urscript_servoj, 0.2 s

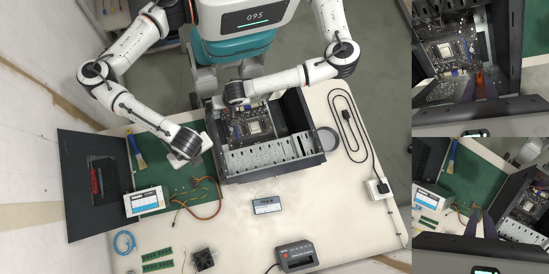R joints 102 52 -95 95 98 -94 24, 484 -281 982, 0 0 -100, -34 94 0, 16. L joints 97 -8 -108 92 -74 70 91, 297 -105 855, -16 0 -99, -5 -100 1, 20. Torso joints 349. Base. Camera 609 -260 1802, -22 5 -97, 25 97 -1
servoj([1.7840, 0.9035, -1.6526, 1.6605, 1.7099, -1.6430, 0.4122]) # right
rq_move(224) # right
servoj([1.6956, -0.1342, -1.8838, 1.6017, -1.2857, 1.2206, 1.5871]) # left
rq_move(215) # left
set_torso([0.349])
set_base([0.000, 0.000, 0.0000])

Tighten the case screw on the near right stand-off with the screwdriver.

servoj([1.7917, 0.9020, -1.6491, 1.6576, 1.7153, -1.6517, 0.4118]) # right
servoj([1.7645, -0.1562, -1.9309, 1.5990, -1.2047, 1.1691, 2.0661]) # left
rq_move(255) # left
set_torso([0.345])
set_base([0.000, 0.000, -0.0002])
